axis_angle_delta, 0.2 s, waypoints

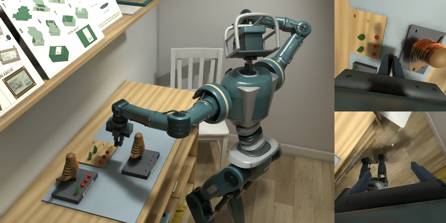R 287 -302 1187, 0 0 -100, 0 -100 0, 110. L 287 561 981, 19 -2 -98, -84 -51 -15, 12. Base. Camera -827 1311 1979, 62 -58 -53, -68 -74 2

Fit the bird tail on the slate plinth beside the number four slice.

right position: 0.0 0.0 0.0; rotation: -0.29 -0.96 -0.02 0.1
left position: -5.6 -0.5 1.0; rotation: -0.15 -0.99 0.00 2.5; gripper: 0.0
base: 0.0 0.0 0.0
